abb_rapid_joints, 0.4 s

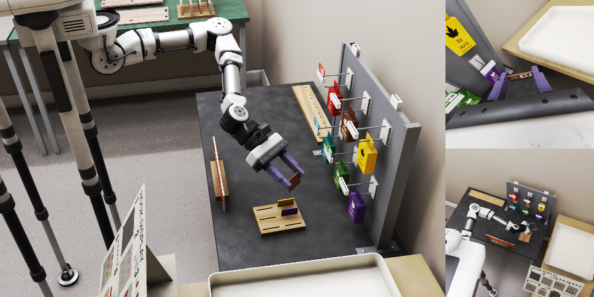R joints -11 89 105 114 -17 -45 98, 660 -477 955, 49 -75 -45, -84 -55 0, 49. Torso joints 683. Base. Camera 289 -1301 1769, 17 76 -62, 97 -26 -5
MoveAbsJ [-11.3,88.6,105.3,113.7,-17.3,-45.5,97.6], vmax, fine, tool0;
g_MoveTo 48.9;
Set_torso [682.6];
Set_base [0.0,0.0,0.0];

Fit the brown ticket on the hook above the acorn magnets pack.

MoveAbsJ [-8.9,95.8,97.9,113.2,-31.7,-63.3,94.2], vmax, fine, tool0;
g_MoveTo 43.0;
